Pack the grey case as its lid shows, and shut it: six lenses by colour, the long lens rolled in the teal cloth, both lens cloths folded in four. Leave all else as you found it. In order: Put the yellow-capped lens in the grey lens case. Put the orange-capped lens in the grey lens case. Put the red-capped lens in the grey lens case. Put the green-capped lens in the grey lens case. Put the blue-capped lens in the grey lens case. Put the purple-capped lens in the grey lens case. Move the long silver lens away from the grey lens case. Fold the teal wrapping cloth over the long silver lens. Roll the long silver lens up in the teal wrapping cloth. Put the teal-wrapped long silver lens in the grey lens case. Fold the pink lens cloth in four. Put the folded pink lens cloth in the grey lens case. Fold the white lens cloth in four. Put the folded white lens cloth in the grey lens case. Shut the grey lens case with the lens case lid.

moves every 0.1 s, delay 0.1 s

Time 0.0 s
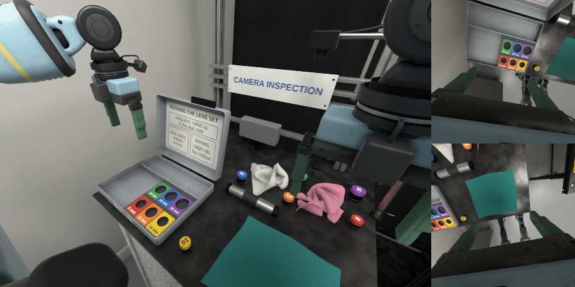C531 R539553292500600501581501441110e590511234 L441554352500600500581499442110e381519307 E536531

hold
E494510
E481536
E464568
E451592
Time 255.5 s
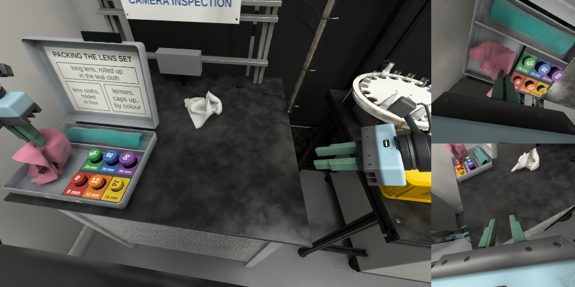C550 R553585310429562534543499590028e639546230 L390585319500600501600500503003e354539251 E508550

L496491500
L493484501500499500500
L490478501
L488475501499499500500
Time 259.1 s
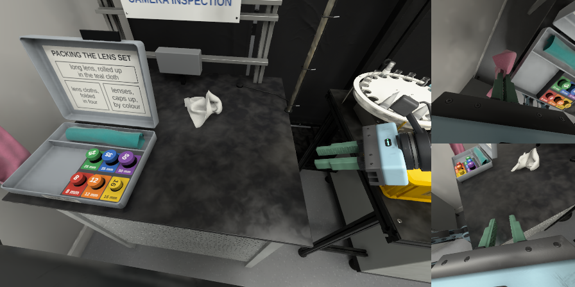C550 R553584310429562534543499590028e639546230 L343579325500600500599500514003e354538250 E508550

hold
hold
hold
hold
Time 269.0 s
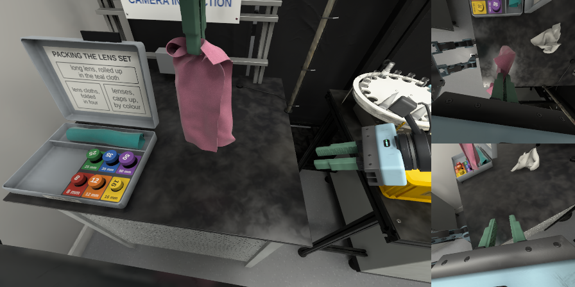C550 R553584310429562534543499590028e639546230 L492532322499600499536501593003e424493291 E508550

L514500500501496500500
L510500500500497500500
L506500500
L503500500500499500500
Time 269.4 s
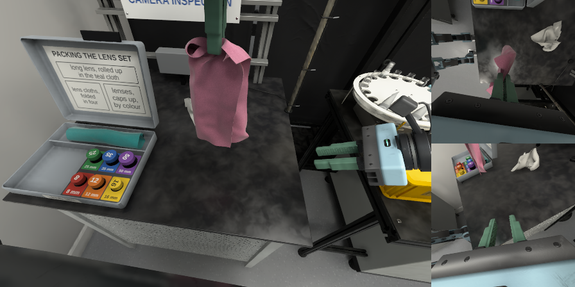C550 R553584310429562534543499590028e639546230 L497532322500600500531500595003e428492291 E508550

hold
hold
hold
hold
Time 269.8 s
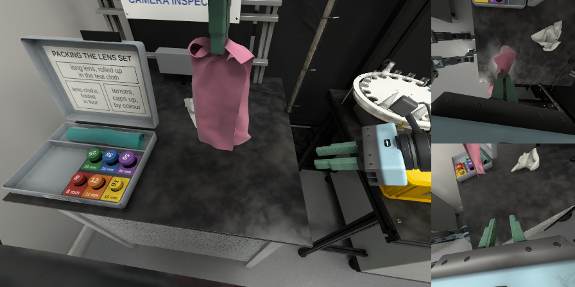C550 R553584310429562534543499590028e639546230 L498532322500600500530500595003e429492291 E508550

hold
hold
hold
hold
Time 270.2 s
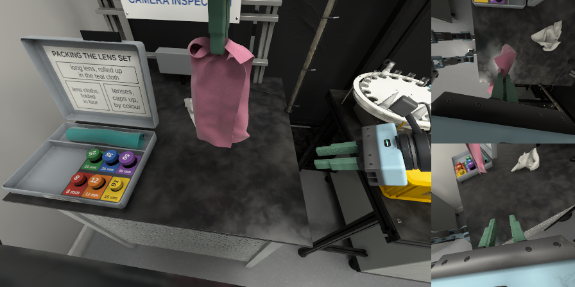C550 R553584310429562534543499590028e639546230 L498532322500600500530500595003e429492291 E508550

hold
hold
hold
hold
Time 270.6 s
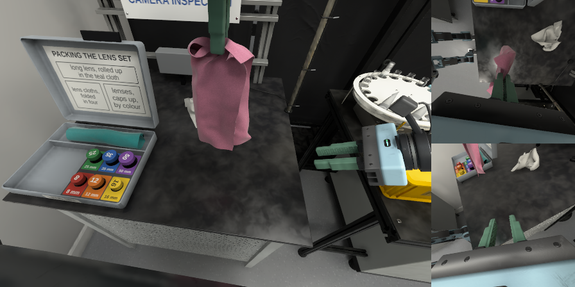C550 R553584310429562534543499590028e639546230 L498532322500600500530500595003e429492291 E508550

hold
hold
hold
hold
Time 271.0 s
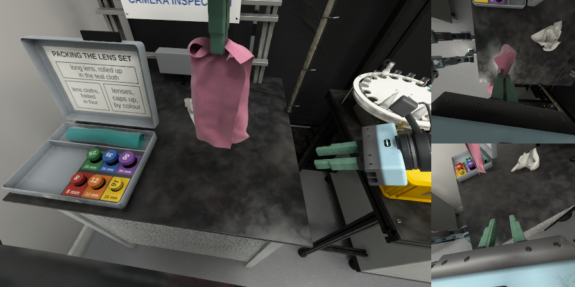C550 R553584310429562534543499590028e639546230 L498532322500600500530500595003e429492291 E508550

hold
hold
hold
hold
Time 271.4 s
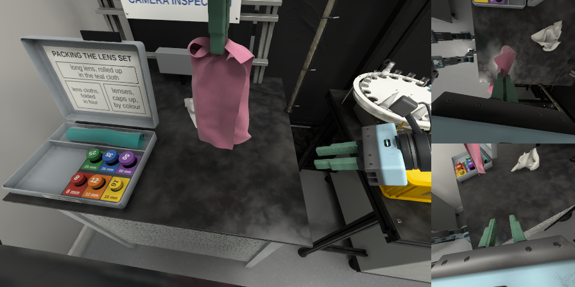C550 R553584310429562534543499590028e639546230 L498532322500600500530500595003e429492291 E508550

hold
hold
hold
hold
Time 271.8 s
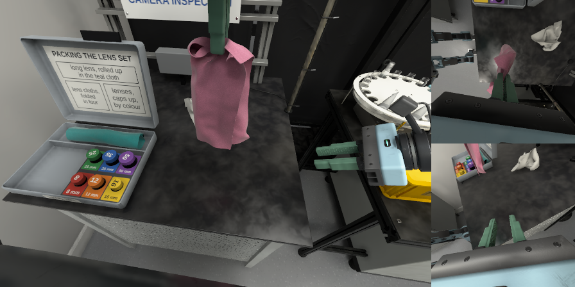C550 R553584310429562534543499590028e639546230 L498532322500600500530500595003e429492291 E508550

hold
hold
hold
hold
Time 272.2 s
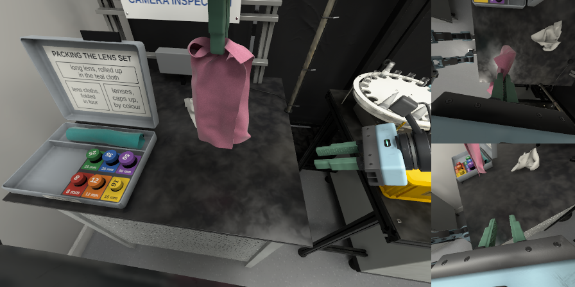C550 R553584310429562534543499590028e639546230 L498532322500600500530500595003e429492291 E508550

hold
R497500500501499502500
R493499501501497504500
R487498501502496507500
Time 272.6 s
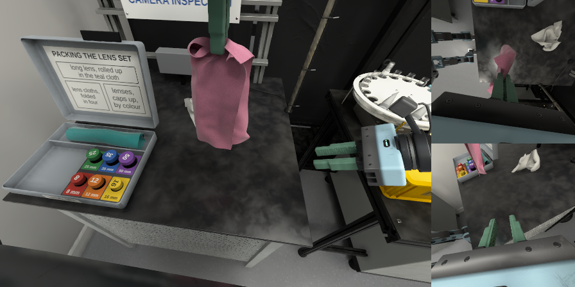C550 R552584310427560533541500591028e639546230 L498532322500600500530500595003e429492291 E508550

R482498501504494510497
R479498501505493512500
R479497502504493513500
R479497502504493513500
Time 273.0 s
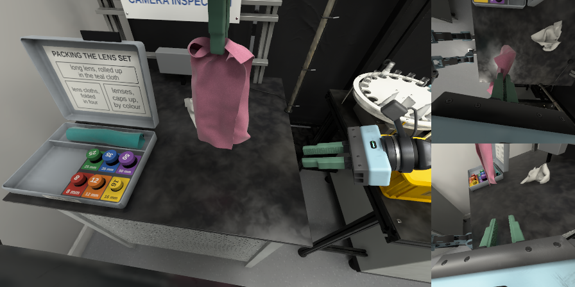C550 R544583311415545529532501595025e637551234 L498532322500600500530500595003e429492291 E508550

R478497501505493513500
R476497502504494513500
R473498503503495512497
R471499503503495511500
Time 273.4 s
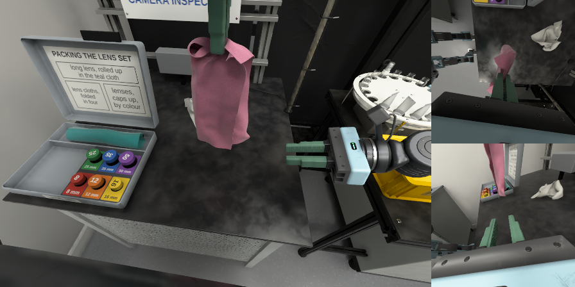C550 R533582312406527522523500597025e634561240 L498532322500600500530500595003e429492291 E508550

R470499503503495511500e484530516
R473498503502496510500e483533513
R477499503502497508500e483530510
R484500502501498506500e487522506
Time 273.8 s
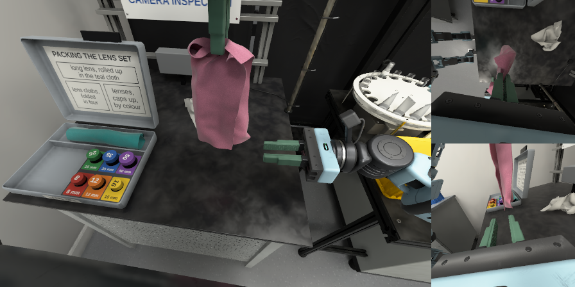C550 R521582313402512517517500599022e627574246 L498532322500600500530500595003e429492291 E508550

R490499501501499504500e491514504
Re496508501
hold
R500500500
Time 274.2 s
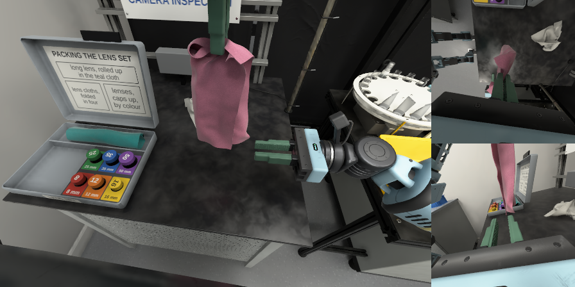C550 R519582313402509516516500599022e624578247 L498532322500600500530500595003e429492291 E508550

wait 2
R499501500500501500500
R497502499500503500500
R495505499499507500500
R493508499499509499500
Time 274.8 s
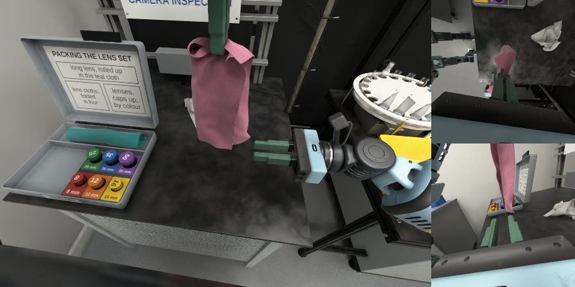C550 R518582313402509519519500598022e625578246 L498532322500600500530500595003e429492291 E508550

R492509499500510499500
R491508499500511499500
R491508499499511499500
R491507500499511500500
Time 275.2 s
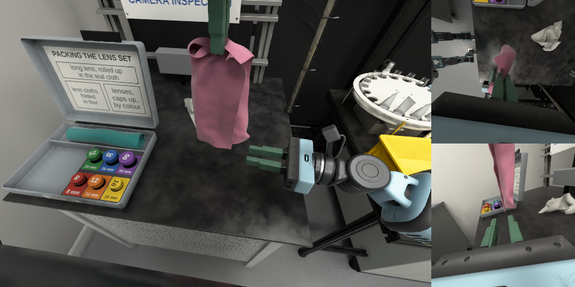C550 R514586312406510534534500594022e626575246 L498532322500600500530500595003e429492291 E508550

R491507501500510500500
R490506502500509499500
R488506504499508499500
R487506507499507499500e490483524
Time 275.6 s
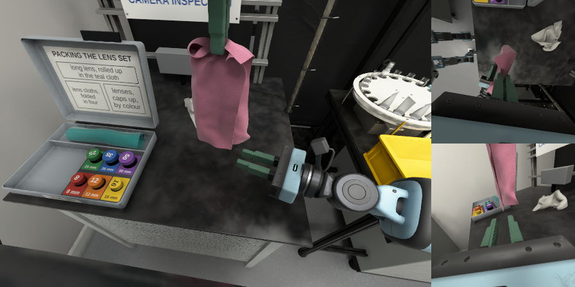C550 R510588313412510547547500588022e625565254 L498532322500600500530500595003e429492291 E508550

R486505508499506499500
R487504509500505499500
R488503508500505499500
R489503507499504499500
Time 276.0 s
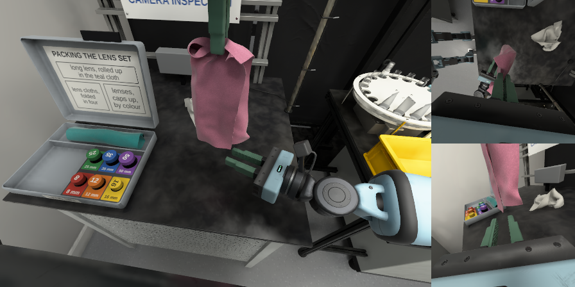C550 R504590316417511554555500584022e619562263 L498532322500600500530500595003e429492291 E508550

R492502505499503499500
R496502503500502500500
R498500501
hold
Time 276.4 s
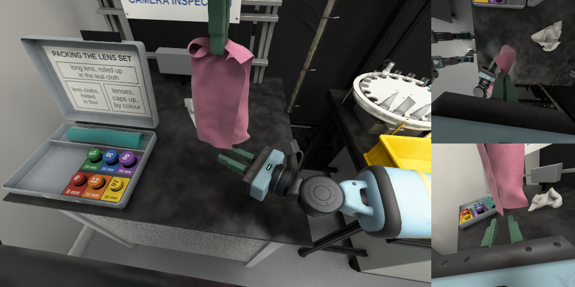C550 R501591318419512557558500582022e616562266 L498532322500600500530500595003e429492291 E508550

hold
hold
R500499500500500500497
R500497500500500500494
R499495500
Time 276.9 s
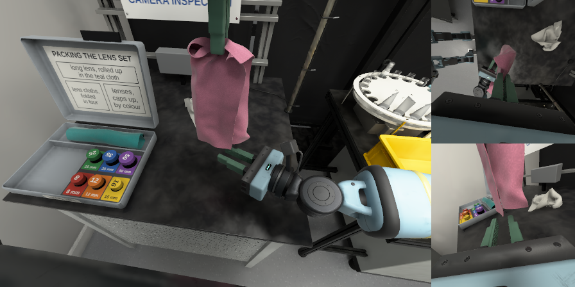C550 R501591318419512557558500582022e616561266 L498532322500600500530500595003e429492291 E508550

R499494500
R499493500
R499493500
R499493500
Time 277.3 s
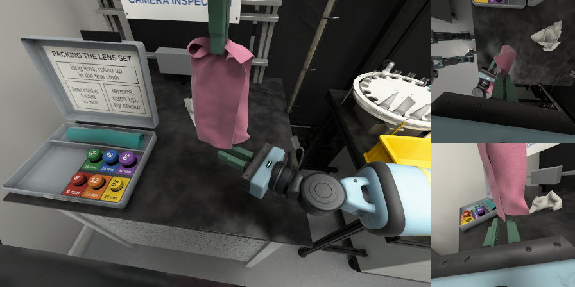C550 R500588318419512557558500582016e616559267 L498532322500600500530500595003e429492291 E508550

R499493500
R499492501
R499494501
R500496500
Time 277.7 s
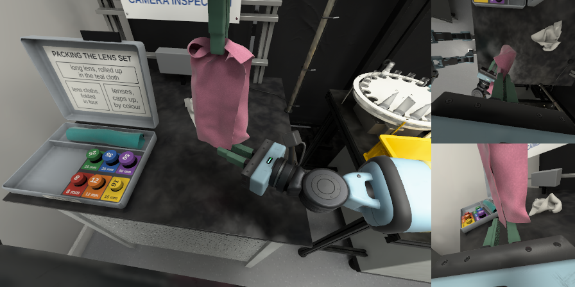C550 R500585318419512557558500582016e616556268 L498532322500600500530500595003e429492291 E508550

R500497500
hold
hold
hold
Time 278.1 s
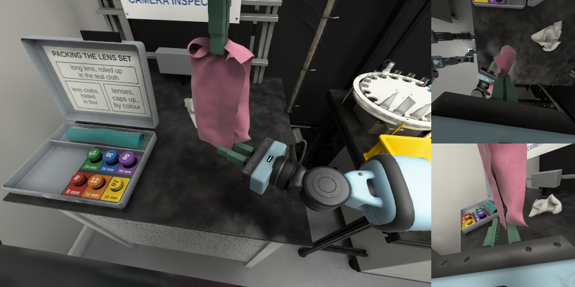C550 R500584318419512557558500582016e616555268 L498532322500600500530500595003e429492291 E508550

hold
hold
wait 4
R500500500500500500484
hold
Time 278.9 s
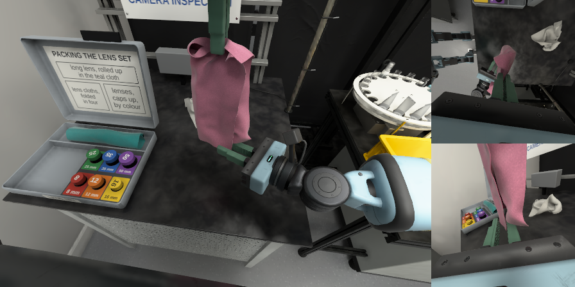C550 R500584318419512557558500582013e616555268 L498532322500600500530500595003e429492291 E508550

hold
hold
hold
hold
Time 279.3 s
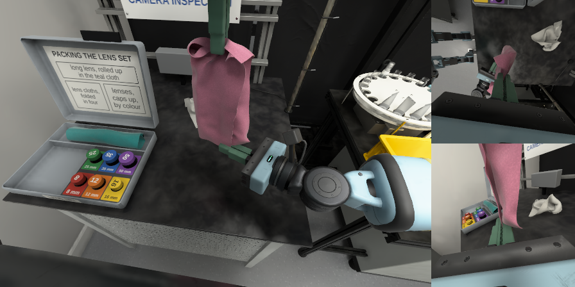C550 R500584318419512557558500582002e616555268 L498532322500600500530500595003e429492291 E508550

hold
hold
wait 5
R503499499499499498500 L499501500
R507498498497498496500e504479499 L498503500500502500500
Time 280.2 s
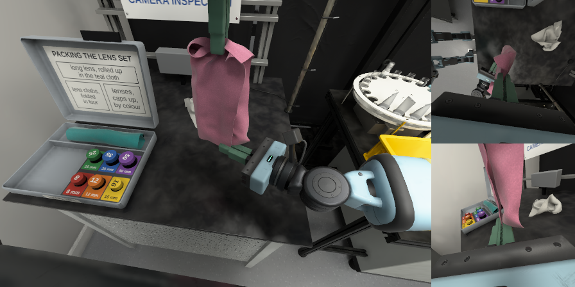C550 R500584318419513557558500582002e617554267 L498532322500600500530500595003e429492291 E508550

R513497497496496493500e507463497 L496506500500504500500
R518496496494494490500e507452494 L494508499500506500500
R521494495493492488500e507446490 L493509499500507499500
R522492495492492488500e504446487 L492508500500507499500
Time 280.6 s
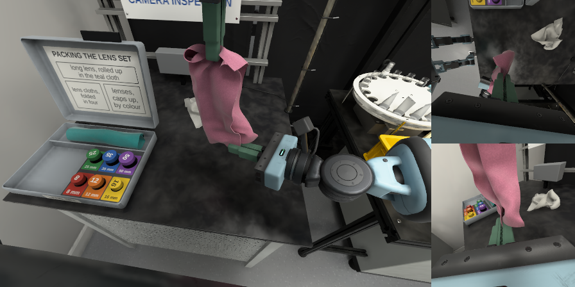C550 R507582317417528549550499586002e620536265 L495536322500600500538500592003e425494292 E508550

R521491496492493487500e500448487 L492508500500508500500
R519490496493493486500e495450488 L492508500500509501500
R516487497494492486500e491453489 L492507500500510500500
R515488497494492487500e491461489 L491509501500510500500
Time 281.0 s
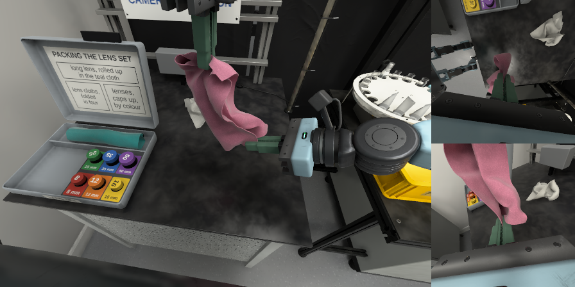C550 R516577315420548536541500591002e619516259 L492539322500600500550500586003e421496293 E508550

R516486497494493485500e492466488 L491506501500510500500
R515484497494493486500e492473490 L492507500500510500500
R513484498495493486500e492478492 L492508499500511500500
R511482498495493486500e491480494 L493509500500511500500
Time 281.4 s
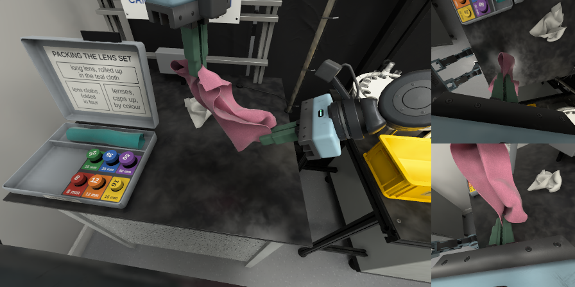C550 R522571314429566524531500595002e615503255 L488542322500600500563500578003e417499294 E508550

R510481498496493485500e490483497 L494509500500511500500
R509481498496494485500e490486499 L494509500500512500500
R508480499496495485500e489488501 L495510500500512500500
R508479499496495485500e488488502 L496510500500512500500
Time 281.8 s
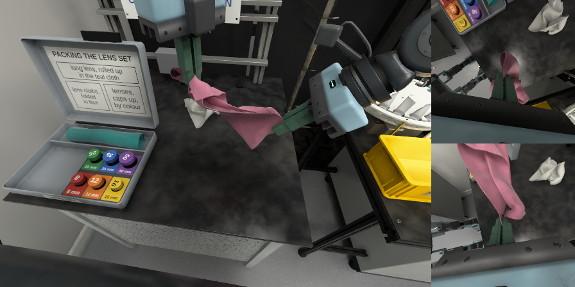C550 R526562313444582514523499597002e611497254 L486547322500600500575500566003e414502295 E508550

R507478499496494485500e487489504 L496509500500512500500
R506477499497494485500e485490506 L498510499501512499500
R505476499497496485500e484490506 L500511499501513497500
R504474499497498485500e481489507 L502511499502515496500
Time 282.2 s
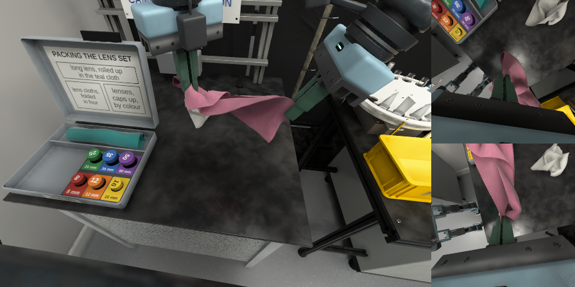C550 R529552313463593506516500599002e605492256 L485551322502600501586498550003e411505296 E508550

R502473500497498484500e480491509 L503510499502515495500
R502473500498498484500e480494511 L505511499502515494500
R502476500498498486500e481496511 L505510499502513495500
R501479500498499488500e483497510 L504509499502511496500
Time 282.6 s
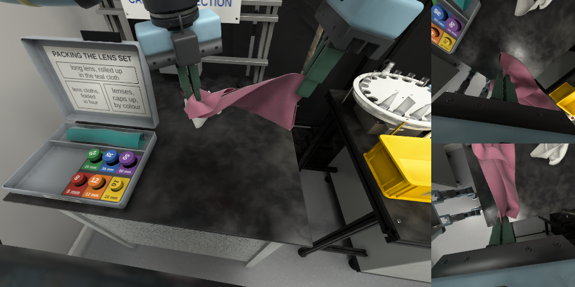C550 R530541313484599502514500599002e597489259 L487556321510599502595490531003e408509297 E508550

R501485500498499491500e487498508 L503505499502508497500
R501491500499499495500e492500506 L502503499501505498500
R501496500 L501502500500503499500
R501499500500500499500
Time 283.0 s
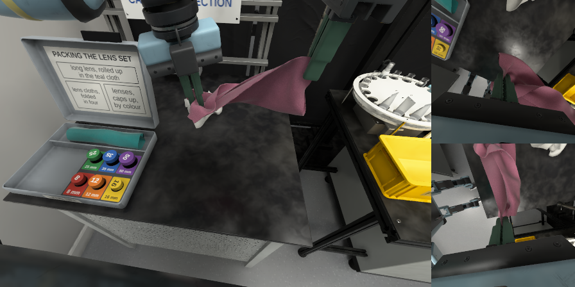C550 R531536313493600501513500599002e593489262 L488557321514599503597486522003e406511297 E508550

L500500500
hold
hold
hold
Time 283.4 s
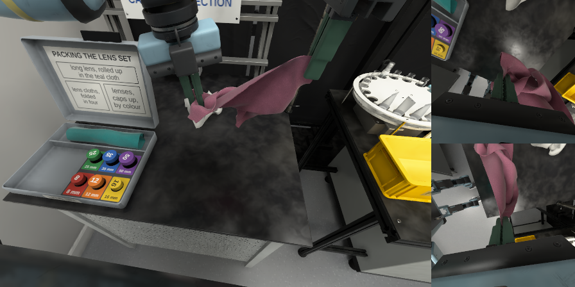C550 R531536313494600501513500599002e593489262 L488557321514599503597486522003e406511297 E508550

hold
L500500500500500500512
hold
hold
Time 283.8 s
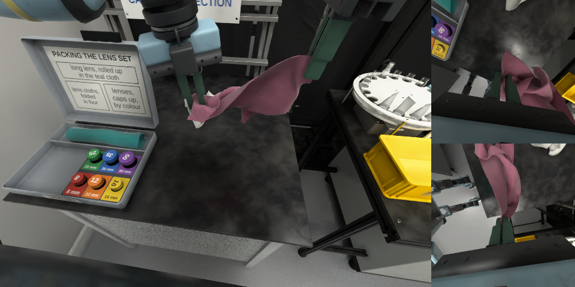C550 R531536313494600501513500599002e593489262 L488557321514599503597486522015e406511297 E508550

hold
L500500500500500500515
hold
hold
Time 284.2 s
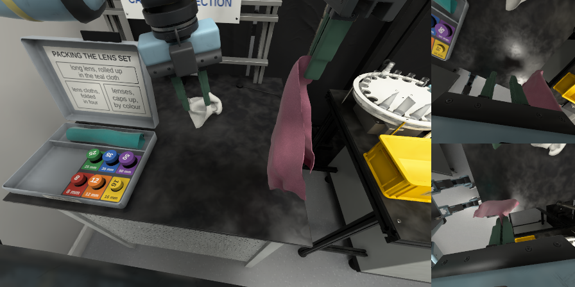C550 R531536313494600501513500599002e593489262 L488557321514599503597486522030e406511297 E508550

hold
hold
hold
hold
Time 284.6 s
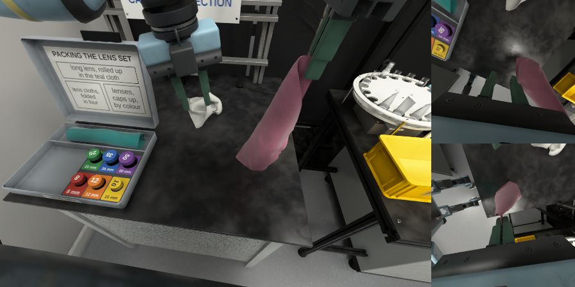C550 R531536313494600501513500599002e593489262 L488557321514599503597486522030e406511297 E508550

hold
L495498501500502500500
L489495501500505500500
L481492502501510500500
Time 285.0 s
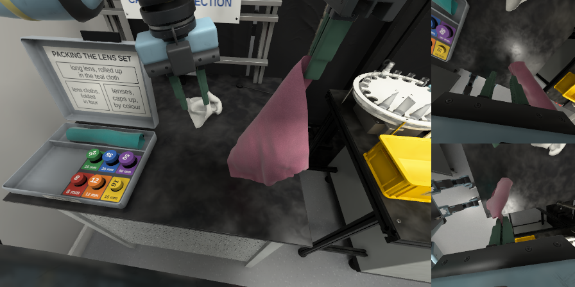C550 R531536313494600501513500599002e593489262 L486556321514599502597486518030e404512297 E508550

L475492503501514500500
L479495502503516500500
L486500501506516500500
L493503501508516500500
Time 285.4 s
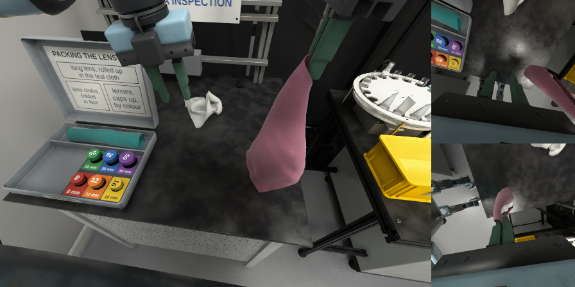C550 R531536313494600501513500599002e593489262 L477554322515599504599486495030e397514294 E508550

L495504501509515499500e488503495
L495505501509515499500e487503494
L494505501509515499500e487506495
L494506500509516500500e487507495
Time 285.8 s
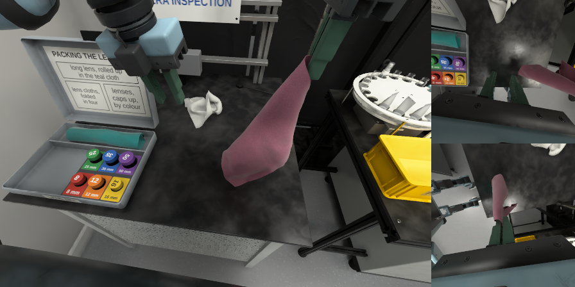C550 R531536313494600501513500599002e593489262 L475556322518597514595487471030e392516292 E508550

L495507500509516499500e487506494
L496507500509515499500
L496507500509515499500
L497507500509515499500
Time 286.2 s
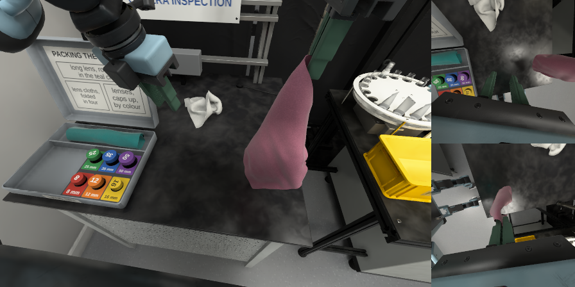C550 R531536313494600501513500599002e593489262 L473559322523595522585491448030e386519290 E508550

L498507500508515500500
L500507500508515500500
L501508500509515498500
L502509499508514495500
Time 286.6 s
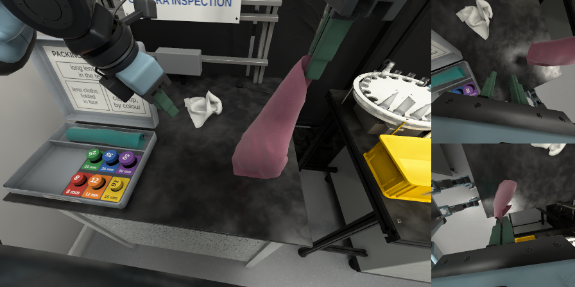C550 R531536313494600501513500599002e593489262 L473562322530591528571498429030e382524288 E508550

L503509499506513492500
L505509499505513489500
L507509499504513488500
L508509499504512488500
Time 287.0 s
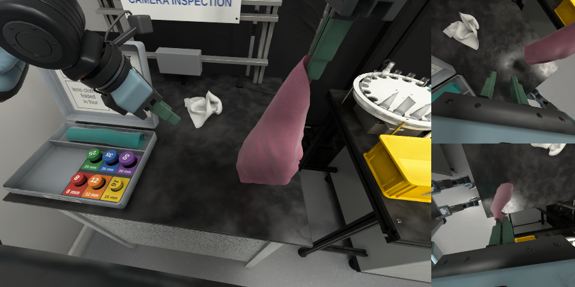C550 R531536313494600501513500599002e593489262 L475566322549583528555496417030e375531284 E508550

L509510498504512487500
L510511498505512487500e489514490
L510510498505513488500e491515492
R500500500 L510510498504513488500e493518494
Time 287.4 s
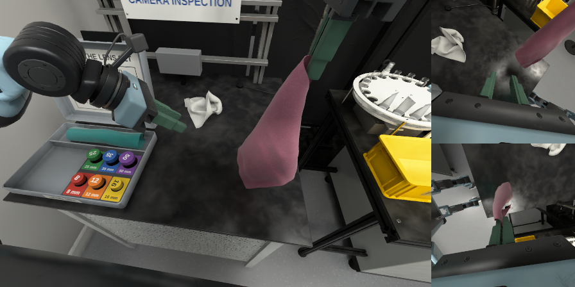C550 R531536313494600501513500599002e593489262 L479571321567570522537493407030e370539280 E508550

L510511498504512488500e496518496
L510510498504512488500
L509510497504512488500
L509509497505512487500
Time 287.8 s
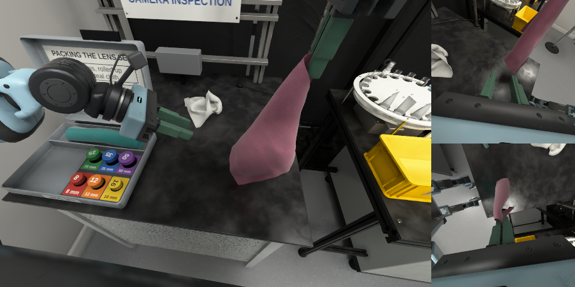C550 R531535313494600501513500599002e593489262 L483575320582556512519494402030e369546278 E508550

L509509497505512487497
L508509498504511489500
R500500500 L507507498504510491500
L505505498503507493500
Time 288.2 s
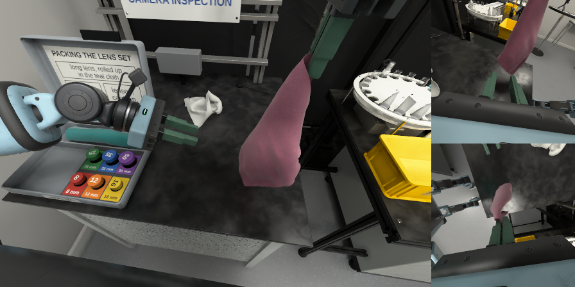C550 R531536313494600501513500599002e593489262 L487578319591541501502499400027e370556278 E508550

L503503499502504496500
L501502500501502498500
hold
hold
